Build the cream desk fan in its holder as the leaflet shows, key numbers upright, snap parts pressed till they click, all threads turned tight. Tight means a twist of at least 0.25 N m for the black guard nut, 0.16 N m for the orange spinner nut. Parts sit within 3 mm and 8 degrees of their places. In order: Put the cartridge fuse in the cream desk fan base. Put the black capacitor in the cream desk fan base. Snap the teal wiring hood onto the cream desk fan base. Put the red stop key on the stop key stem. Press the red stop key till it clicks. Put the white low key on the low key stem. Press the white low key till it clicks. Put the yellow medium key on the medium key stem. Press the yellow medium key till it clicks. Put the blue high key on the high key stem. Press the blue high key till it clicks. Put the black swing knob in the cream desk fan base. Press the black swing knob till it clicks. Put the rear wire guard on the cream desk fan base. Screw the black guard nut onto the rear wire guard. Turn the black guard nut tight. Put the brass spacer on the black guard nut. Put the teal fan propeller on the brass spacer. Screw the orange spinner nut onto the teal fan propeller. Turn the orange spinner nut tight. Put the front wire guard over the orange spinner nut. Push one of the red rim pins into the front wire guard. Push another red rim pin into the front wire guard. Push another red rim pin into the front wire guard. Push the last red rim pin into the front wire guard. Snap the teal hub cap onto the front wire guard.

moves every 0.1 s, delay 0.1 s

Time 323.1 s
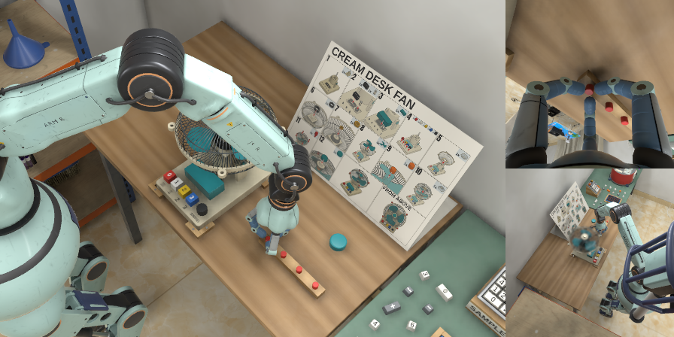C555 R504787403483598491585509448016t500484633i514508633m486508633e456662412

Rt500504500
Rt500504500i495497500m505497500
Rt500499500i497499500m501500500
Rt500502498i497498497m503498497
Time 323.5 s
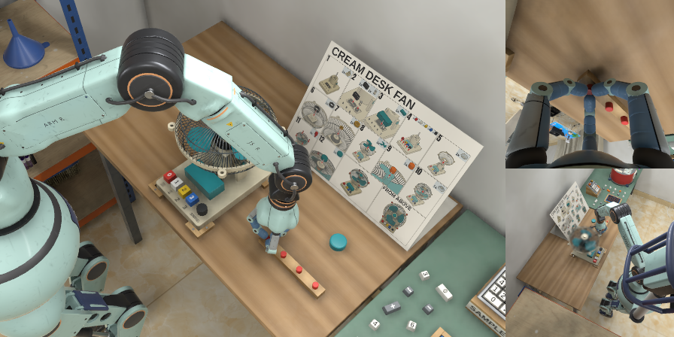C555 R504787403483598491585509448008t500488633i510506634m490506634e456662412

Rt500503497i495497495m505497495
Ri496498497m504498497
R500494500
R500482500500498500500
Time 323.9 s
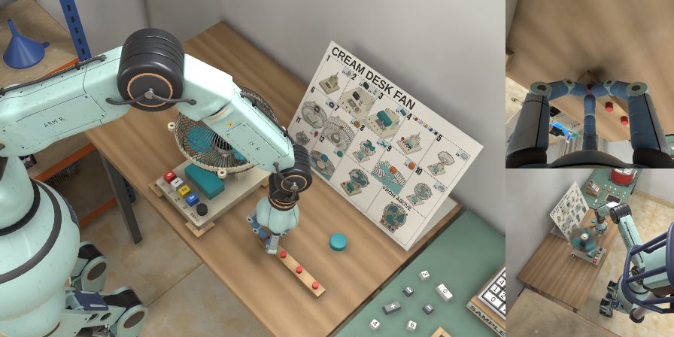C555 R504787403483598491585510448008t500488633i510506633m490506633e456662412

R500468500500495500500
R500456500500491500500
R500448501500489500500
R499445502500488500500i495497497m505497497
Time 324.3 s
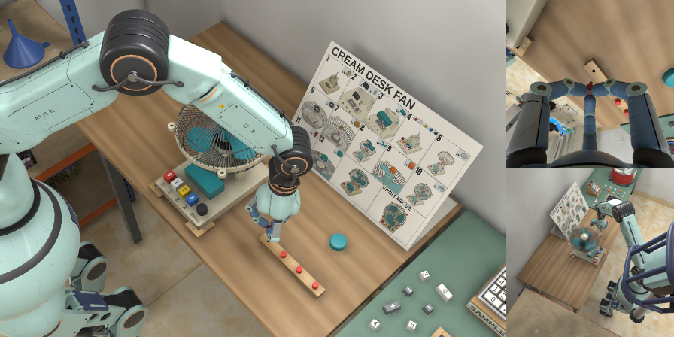C555 R504772403485598489589509456008t500488633i510506633m490506633e451653412

R498445505499488500500t500504498i495497496m505497496
R497445510499488501500m505496496
R495450518500488501500
R493453527500488501500t500504497
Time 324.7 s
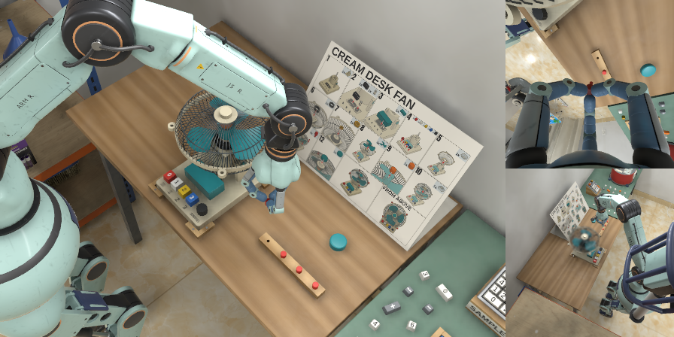C555 R504748407487598486596509473008t500488633i510505633m490506633e440639414

R490460536500488501500
R489469542500489500500
R488477548500488500500
R486484551500488501500
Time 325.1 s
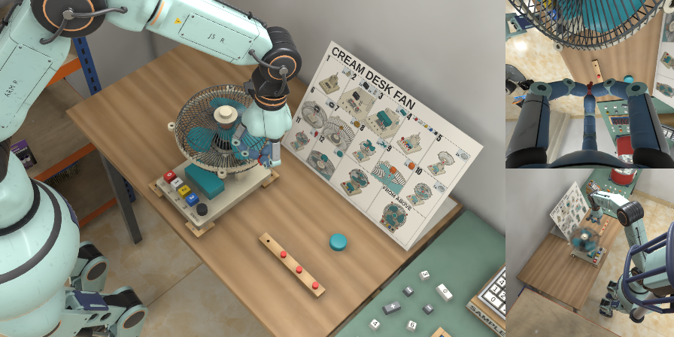C555 R499731423490598484599508491008t500488633i510505633m490506633e430630420

R485489552500488501500
R485492554501488501500
R485494554501488500500
R485494554501488500500
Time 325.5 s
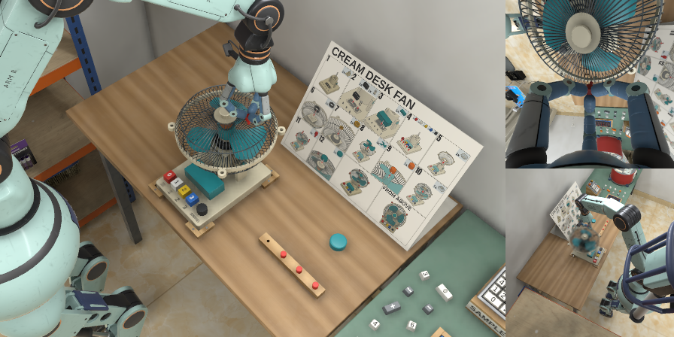C555 R493727446493598482599509510008t500488633i510505633m490506633e424628428

R485496553501489500500
R486499553500489501500
R486503553500488501500
R486511552501488500500
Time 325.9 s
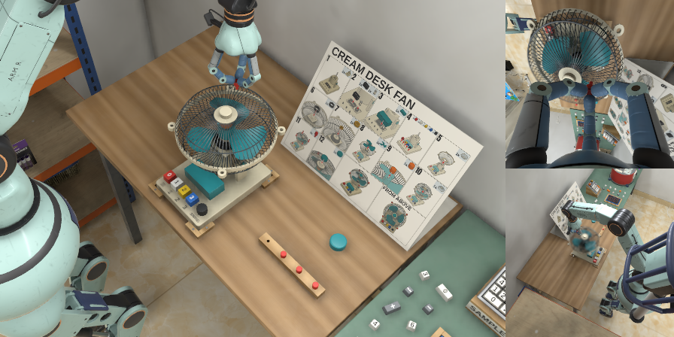C555 R486725469496598481596509527008t500488633i510505633m490506633e421630437

R488522543501488500500
R492533526501489500500m504496497
R497532512501492500500m505496496
R499523504
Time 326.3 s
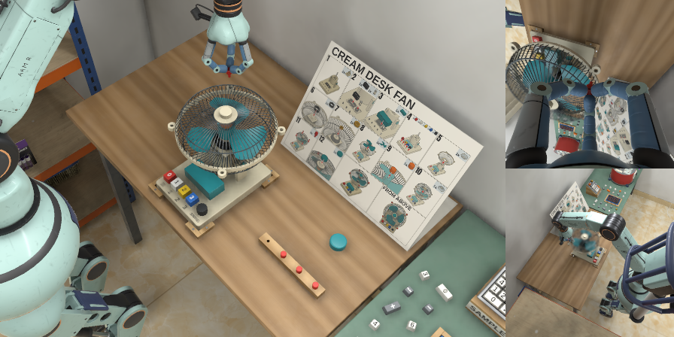C555 R482736485499598481590509543008t500487633i510505633m490506633e422635447

R500513500500499500500m504497497
R500507500t500503498i497498497m503497498
hold
R500501500
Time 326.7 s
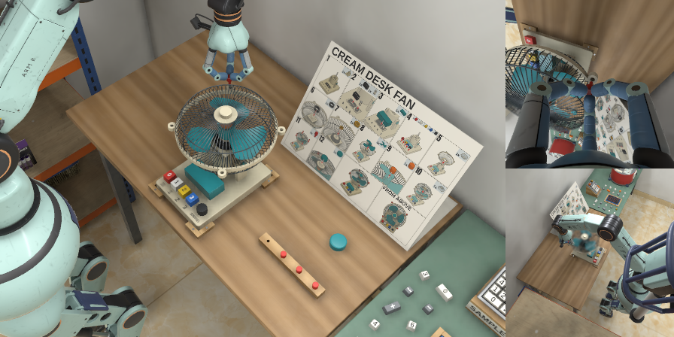C555 R482741486499598481589509545008t500487633i510505633m490506633e423638449

hold
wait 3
R500501500t500504497i496497497m504496496
R501502500
R501503500
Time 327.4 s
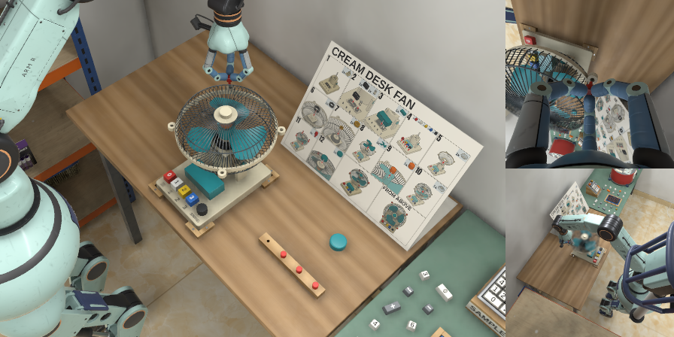C555 R482742486499598481589509545008t500487633i510505632m490506633e423638449

R501504500
R500504499
R500504500
R500505500
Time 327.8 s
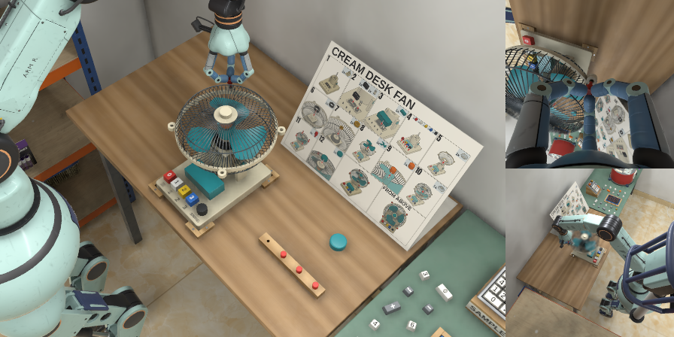C555 R482743485499598481589509545008t500487633i510505632m490505633e424639449

R500505500
R500505500
R500506500t500505497i495497497m505496497
R500507500i494497497m506496496
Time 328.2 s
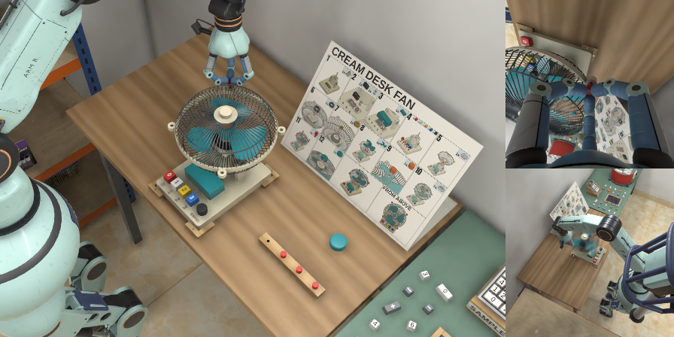C555 R482745486499598481589509545008t500487632i510505632m490505632e425639450

R500507500t500506496i494496496m507495495
R500506500
R500507499
R500508499
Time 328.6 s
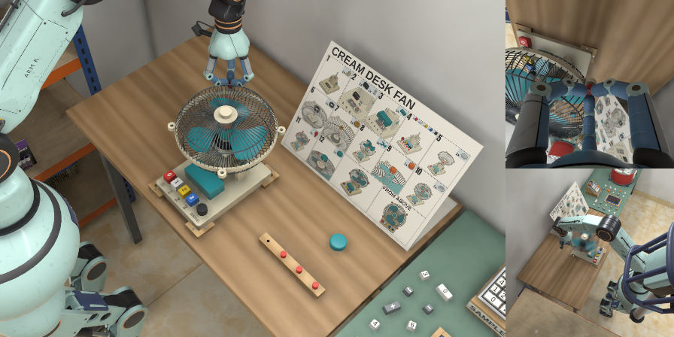C555 R482746486500598481589509545008t500487632i510505632m490505632e425640450

R500509500
R500509500
R500509500
R500510500t500506497i493497496m508496495
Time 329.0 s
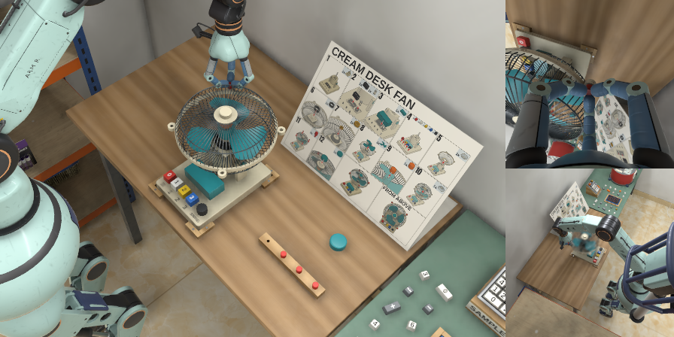C555 R482748486500598481589509545008t500487632i510505632m490505632e425641450

R500512499
R500513499
R500515499
R501501501500500500500
R500501500
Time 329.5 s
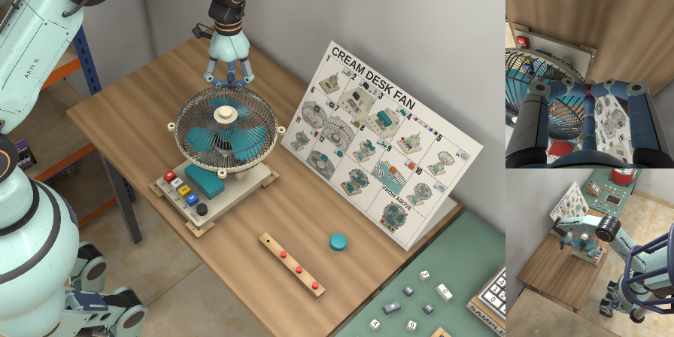C555 R482748486500598480589509545008t500487632i510505631m489505632e425641451

hold
hold
hold
hold
R500501499501500501500m507496495
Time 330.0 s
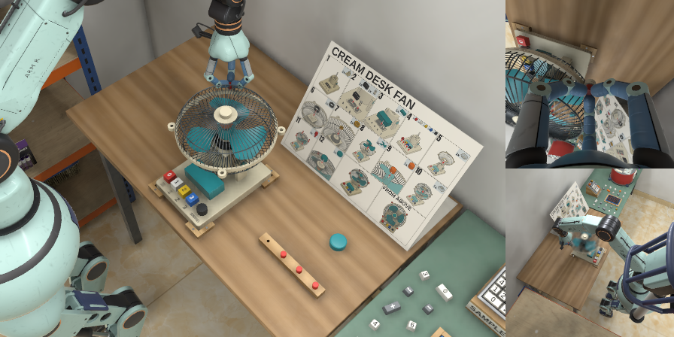C555 R482747486500598481589509545008t500487632i510505632m490505632e425641450

R500500499t500502499i497498498m503498498
R500499500t500499500i501500500m499500500
R500497500t500497500i502501500m498501500
R500493501t500495500i504503500m496503500
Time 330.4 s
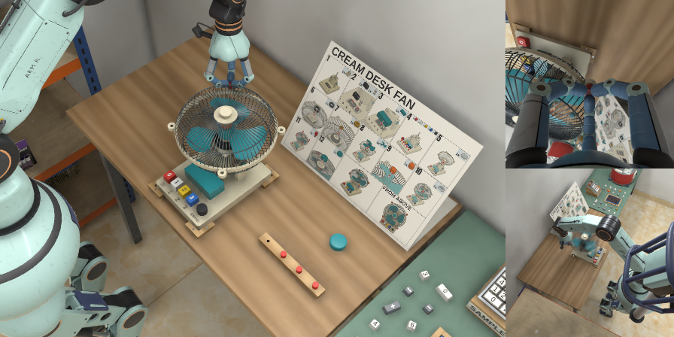C555 R482747486499598481589509545008t500487632i510505632m489505632e425640450

R500489502t500494500i506504500m494504500
R500483502500501500500i505504500
R500476499500502500500
R503469491500504500500i502501501
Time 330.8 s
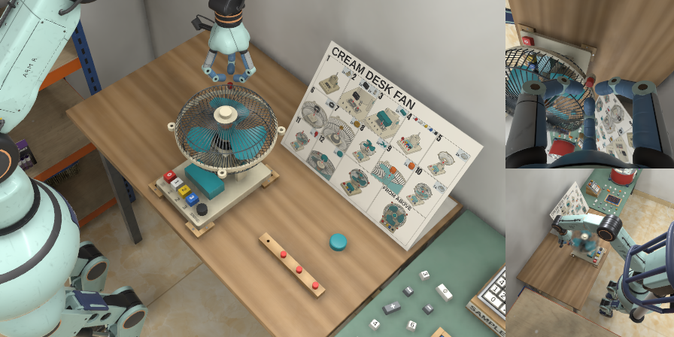C555 R482741486499598482589509544022t500480632i516509632m484509632e424639449

R506465480500507500500m499501500
R511474467500509501500
R515485456499509501500
R517496451499509500500
